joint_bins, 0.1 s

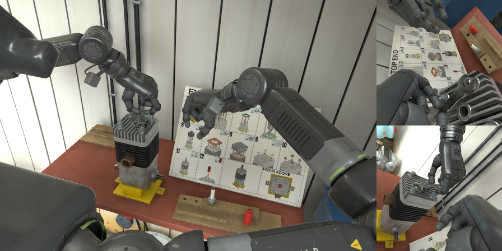R joints 120 69 -89 114 118 -55 -15, 455 -185 272, 13 23 -96, 48 84 26, 16, tips 15 25 124, 15 69 125, 7 43 74, -10 41 66, -21 40 59. L joints 113 25 -81 95 94 -66 -8, 516 -22 247, 23 8 -97, -23 97 3, 2, tips 19 -33 107, 19 -56 107, 7 -43 69, -10 -41 61, -22 -40 56. Torso joints 186. Base. Camera -108 -326 633, 82 23 -52, 30 -95 5

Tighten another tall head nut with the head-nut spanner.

128 128 128 128 128 128 128 43 128 128 128 128 128 128 128 128 128 128 128 128 128 128 128 128 128 128 128 128 128 128 0 128 128 128 128 128 128 128 128 128 128 128 128 128 128 128 128 128 128 128
